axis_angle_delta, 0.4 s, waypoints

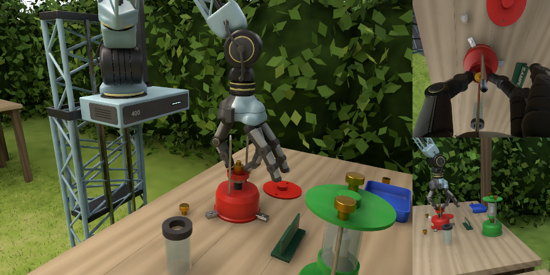R 564 -74 140, -1 1 -100, 100 2 -1, 29, tips 0 -28 175, 30 108 170, 0 24 177, -30 109 168. Camera 876 -686 426, -53 79 -31, 83 56 0

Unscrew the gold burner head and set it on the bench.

position: 0.0 0.0 0.0; rotation: -0.01 0.00 -1.00 46.7; gripper: 2.5; thumb: 0.0 0.4 0.1; index: 0.0 1.7 -1.3; middle: 0.0 -0.3 0.1; ring: 0.0 1.6 -1.2
